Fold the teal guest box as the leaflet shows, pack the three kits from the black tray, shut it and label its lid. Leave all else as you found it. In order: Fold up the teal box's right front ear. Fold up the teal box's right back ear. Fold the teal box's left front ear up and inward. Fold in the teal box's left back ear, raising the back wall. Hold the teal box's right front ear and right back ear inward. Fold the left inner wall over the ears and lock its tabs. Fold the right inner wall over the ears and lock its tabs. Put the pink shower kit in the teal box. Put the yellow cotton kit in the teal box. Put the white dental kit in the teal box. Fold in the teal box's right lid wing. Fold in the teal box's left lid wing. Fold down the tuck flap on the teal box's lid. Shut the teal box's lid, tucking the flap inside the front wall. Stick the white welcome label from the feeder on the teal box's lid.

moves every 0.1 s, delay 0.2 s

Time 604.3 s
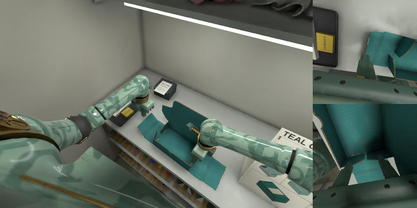C550 R547661311500600501562500578064e592576263 L480655365500600500578500437000e433601310

L493538507
L498529504
L501520502
L502511501
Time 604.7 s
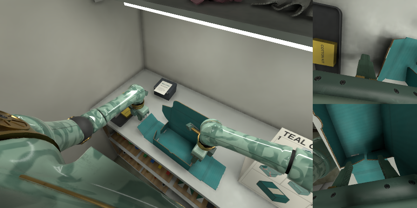C550 R547661311500600501563499578064e592576263 L474672369500600500578500437000e435601310

L501504501500499500500
hold
hold
L506504497
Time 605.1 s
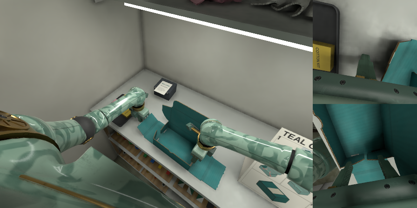C550 R547661312500600501563499578064e591576263 L475675369500600501578500438000e437602311

L510503494
L510500493
L507497496499500498500
L503493499495500494500
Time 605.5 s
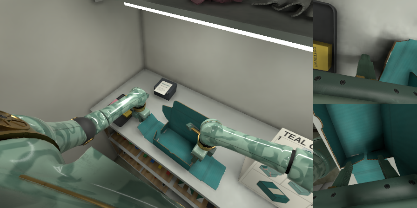C550 R547661311500600501563499578064e592576263 L477675368500600501578501438000e438602310

L502490500490500489500
R503509501 L503489500488500486500
L504488499488500485500
L506489496488500485500
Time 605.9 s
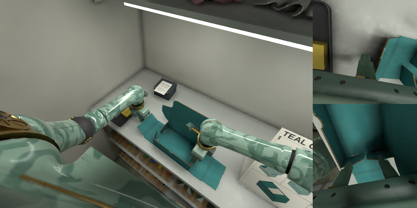C550 R546661311500600501563499578064e592576263 L478672366511599492577486438000e436602310

L509490495489500486500
L512490493493500491500
L515489490
L519483486501500502500
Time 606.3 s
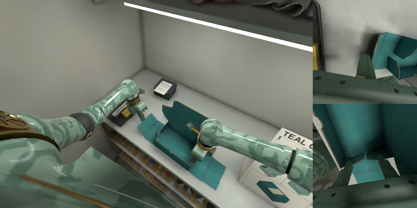C550 R546661311500600501563499578064e592576263 L481667364531592476572461442000e436600313

L522476484503500506518
L522476484507500510500
L521480485511500514531
L521484485514500518500e511505497
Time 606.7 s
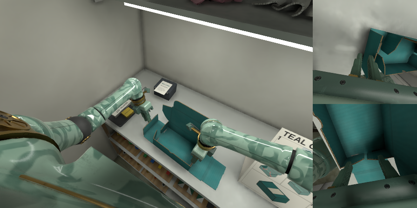C550 R547661311499600500563500578065e592576263 L489658358526594480574467441018e434601310

L520488486516500519503
L522495487516499508500
L524501488515499495500
L523508489516500487500
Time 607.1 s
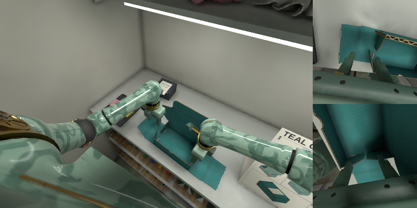C550 R546661311499600501562500578064e592576263 L497652351503600502578499438049e437603309

L522513491518500484503
L520519494520500483500
L516522498520500484496
L511523501518500485500
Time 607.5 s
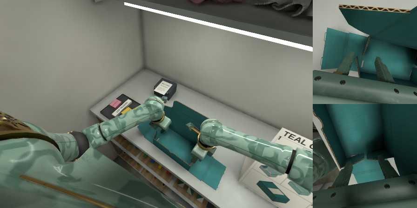C550 R546661311499600501562500578064e592576263 L507655347520594526579500438052e434608299

L505523503515500488494
L500523503509501493500
L497520503504501497495
L495513505
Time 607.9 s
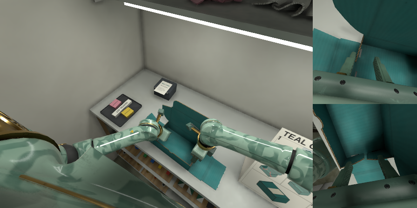C550 R546661311499600501562499578064e592576263 L511665346537580547579500438044e427610289

L494507505500500500485
L494505506
L494504504498499500476
L496503504
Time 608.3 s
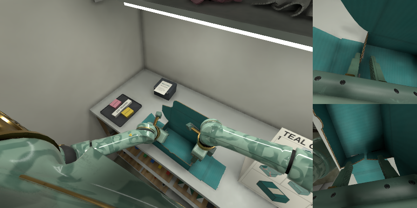C550 R546661311499600501562499578064e592576263 L509668348539578549578501437024e425610289

L498502501499500500500
L498502501
hold
hold
L499502501499500500540
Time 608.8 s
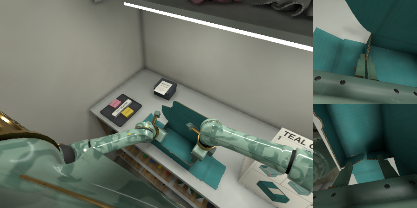C550 R546661311499600501562500578063e592576263 L508668349539578549578501437002e424609289

L499502501499500500540
L499502501499499501540
L500501502499499501516
L500500502499500500500
hold
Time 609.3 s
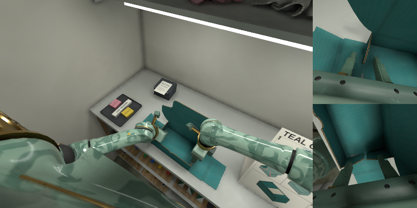C550 R547661311500600501562499578064e592576263 L507668349538578549578501438043e424609289

L500491502495500504500
L498475503486499512500
L490460506479500517500e514490535
L479452511476501519500e514484542
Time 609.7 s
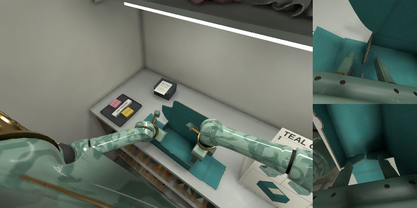C550 R547661311500600501562499578064e592576263 L507667349537581547578500438050e425609290

L470457515475501519500e515481542
L467466516475500519500e517478542
L474478513481500516500e514481533
L488490508490501508500
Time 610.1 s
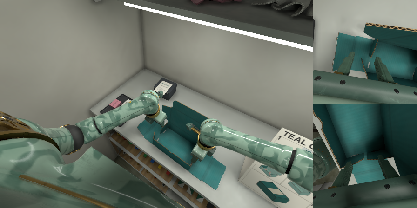C550 R546661311500600501562499578064e592576263 L499649352514597518578500438050e430603306

L497497503
hold
hold
L498505497500513501500
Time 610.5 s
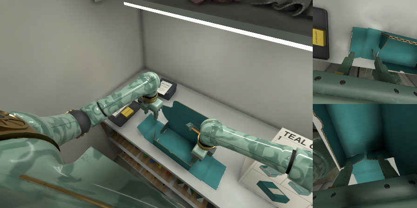C550 R546661311500600501562499578064e592576263 L492643355501600500578500438050e433598314

L495509492500527501497
L493511489500533500500
L493512489500534500500
L493513489500534500500e489503490
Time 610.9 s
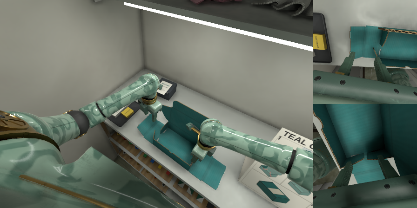C550 R546661311500600501562499578064e592576263 L491645354500600500565501424047e432598313

L493513489500533500500e489503490
L494514489500533500500e490502492
L495515490500533500500e491502494
L497516491500533500500e493502494
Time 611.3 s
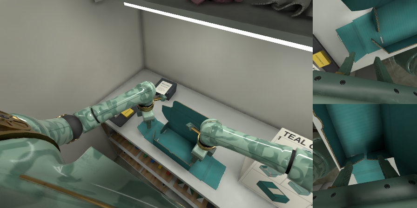C550 R546661311500600501562499578064e592576263 L487650348500600501520501402047e427599310

L498518492500534500500
L500518494500534500500
L501518495500531500500
L502517496500523500500
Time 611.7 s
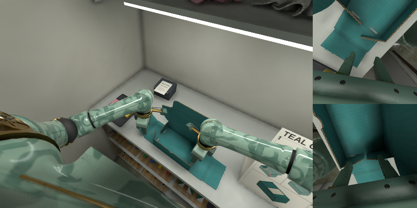C550 R546661311500600501562499578064e592576263 L486657344500600501471501404047e424600307

L504515495500515500500
L512509490500507500500
L521503485
L524500483
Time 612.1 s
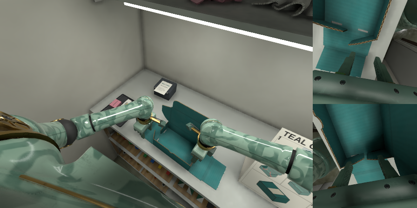C550 R546661311500600501562499578064e592576263 L486664341500600501440500420047e424601306

L523500483
L521500483
L517501485499500500487
L513501488
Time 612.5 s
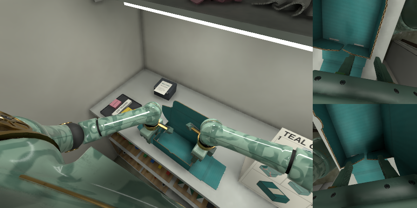C550 R546661311499600501562499578064e592576263 L495665334500600501438501421047e430604305

L509500490500500500460e506505493
L505500494500500500466
L503501497
hold
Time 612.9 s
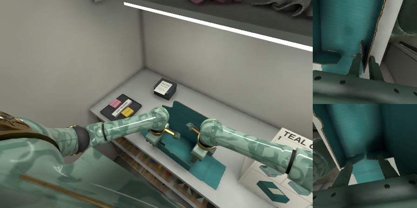C550 R546661311500600501562499578064e592576263 L500665329499600501438500421008e434606303

L504500498499501499521
L504496500
L505490502500501499523
L504479503
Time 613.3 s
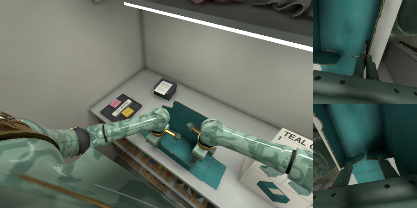C550 R547661311500600501562500578064e592576263 L501665328499600501439500421007e434606302

L501471505499500498517
L492477514498498499500
L486487522497494500495
L483492528495484500500
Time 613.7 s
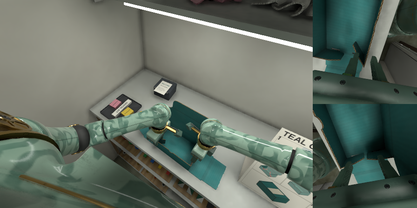C550 R546661311499600501562500578063e591576263 L501657329500600501439501421024e433605305

L482494530492474499495
L481496530491470499500
L481498530491469499495e495494507
L481502529491470499500
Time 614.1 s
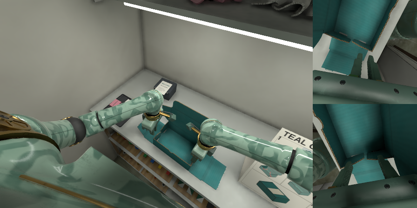C550 R546661311499600501562499578064e592576263 L494652339501600494458495410014e430601309

L481506529491470499500
L481509530491470499500
L482511529491470499491
L483513528491469499500
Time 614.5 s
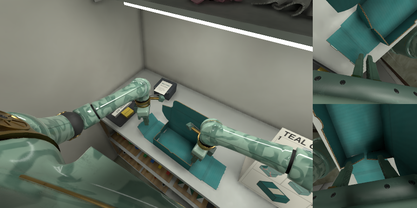C550 R546661311499600501562499578064e592576263 L485653352509598482501482402009e428598312

L485515526491469499500
L490521520491470500500
L497527512492471500500
L503526504494475500500
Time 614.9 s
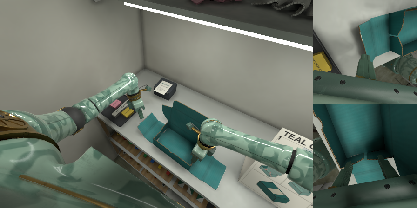C550 R547661311499600501562499578064e592576263 L478658363521595475543468416000e430596316

L506521499495480500500
L505512498497489500500
L503505499
hold
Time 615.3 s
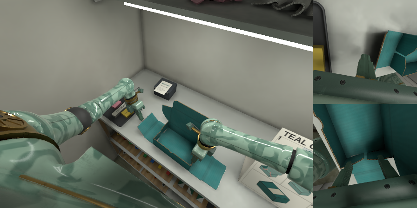C550 R547661311499600501562499578064e592576263 L478668366531592475570460441000e434597316

hold
L506498498
L511496494
L514492492
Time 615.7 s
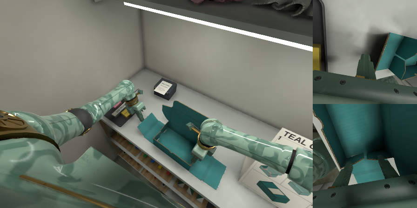C550 R547661312499600501562499578064e592576263 L478669365532591475572459444000e435597315

L514488491
L514485490501500501500
L514486489502500502500e496504493
L510491494501500502500e500503495
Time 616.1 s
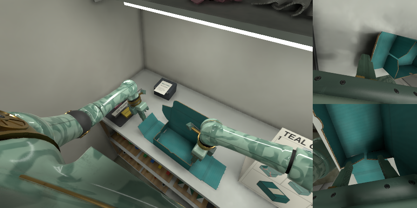C550 R547661312499600501562499578063e592576263 L483666362532592476572460443000e433598314

L505497498
hold
hold
R502507499 L503495500501500501500
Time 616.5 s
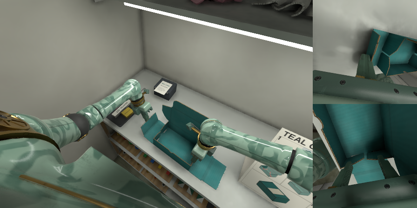C550 R547661312499600501562499578063e592576263 L487662359529593477573463443000e432600312

R501506499 L505489497502500502500
L509486494503500504500
L512486491504500506518
L513488491507500508500
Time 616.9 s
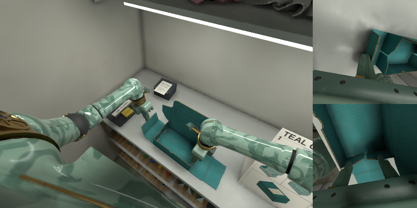C550 R546661311500600501562499578064e592576262 L488659358528594479574465442000e431599311

L513490491508500511529
L515490489511500515500
R501508499 L515490489513501517500
R501508499 L510494493509501511500
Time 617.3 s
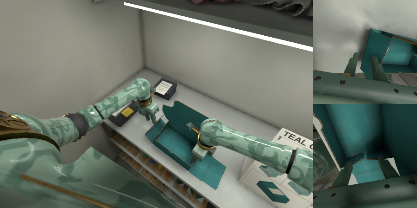C550 R547661311500600501562499578064e592576263 L493654354516598488577480440046e432599312

L504498498503500504500
hold
hold
hold
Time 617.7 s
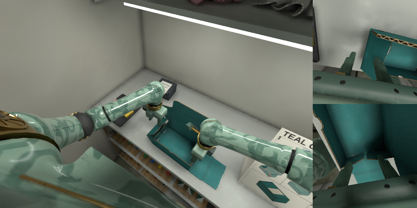C550 R546661312500600501562499578064e591576263 L497651352500600501579501438046e436600313

hold
L501501500
hold
hold
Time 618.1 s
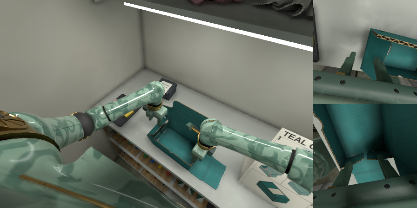C550 R546661311500600501562499578064e591576263 L497651351500600500579500438046e436600313

hold
L511502495506500495503
L521504490512500490505
L524508488517500487500
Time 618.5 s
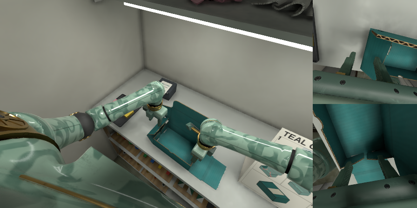C550 R546661311500600501562499578064e591576263 L497652351501600501579500438046e436600313

L523513490519500485500
L520518493520500483500
L516522496520500483497
L510523500519500486500
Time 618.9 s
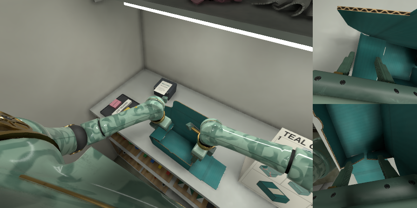C550 R546661311500600501562499578064e591576263 L507656347520594526579500438051e431605304

L506529499514501488495
L503538499506501493500
R502501504 L502502504499500501500
R502501504500500500500
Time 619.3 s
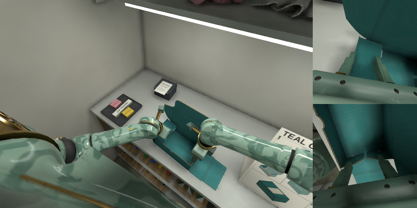C550 R547661312499600501563499578064e592576264 L510658348535579550579504439047e425608295

L503502504498500499503
hold
hold
hold
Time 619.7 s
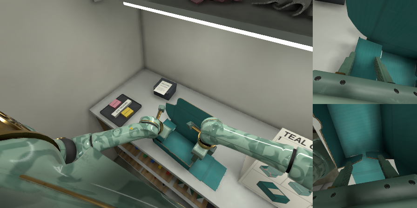C550 R547660312500600501563499578064e591575263 L510657348534580550579504439048e425608293

R499507498 L499502502498503499508
R499511498 L498501504497506498515
L496502505495505495500
R499511498 L497504504493502492500
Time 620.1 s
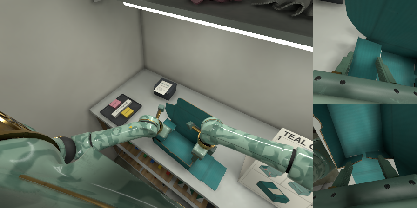C550 R547661312500600502563499578063e591575263 L510658349537580547577502437063e424607294

L498507502489500488500
L500508501487500486494
L502506498491500491500
L504503496497499498493
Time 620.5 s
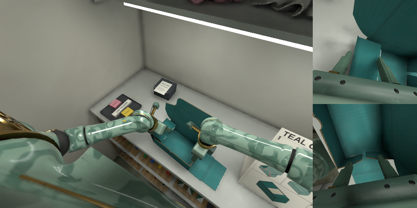C550 R547661313500600502563499578063e591576263 L510659349550579536574482435063e419603298

L507502494
L507501495501500502500
L505501497
hold
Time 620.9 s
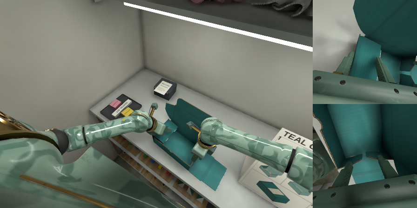C550 R547661313500600502563499578063e591576263 L512660347554578533573475437053e418603299

hold
hold
L500505501504500505497
L500510501509500510495
L501514502511500511500
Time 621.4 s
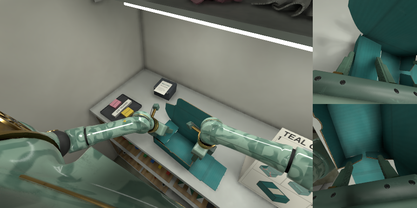C550 R547661313500600502563499578063e591576263 L513660347553578533574477436053e420604298

L501517504510500510496
L499519504506500506500
L497520503503500502495
L495513503
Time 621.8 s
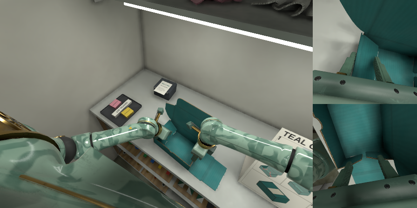C550 R547661313500600502563499578063e591576263 L513665347542579544575496434044e425608294

L494505505500500500485
R500511497 L494501506
L495499506500500501490
L495498506500499501490
